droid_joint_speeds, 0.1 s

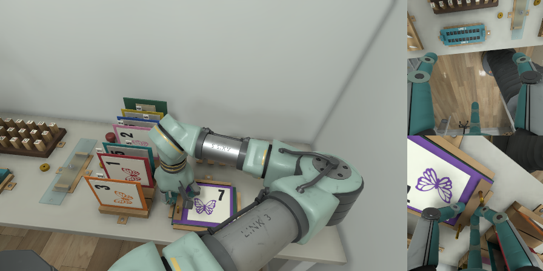R joints 66 80 -76 131 -132 103 133, 329 -376 28, 0 0 -100, 41 91 0, 12, tips 0 -29 146, 6 3 147, -5 3 147. L joints 123 32 -97 89 -106 126 -76, 483 165 328, 0 0 -100, 0 -100 0, 142, tips 0 82 147, 71 -41 147, -71 -41 147. Torso joints 298. Base. Camera 13 -316 595, 65 -26 -71, -32 -94 5

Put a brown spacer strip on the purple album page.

[0.00, 0.00, 0.00, 0.00, 0.00, 0.00, 0.00, 0.93, 0.000, -0.106, 0.022, 0.114, 0.061, 0.063, -0.121, 0.071, 0.061, 0.00, 0.00, 0.00, 0.00, 0.00, 0.00, 0.00, 0.00, 0.000, 0.000, 0.000, 0.000, 0.000, 0.000, 0.000, 0.000, 0.000, 0.000, 0.000, 0.000, 0.00]
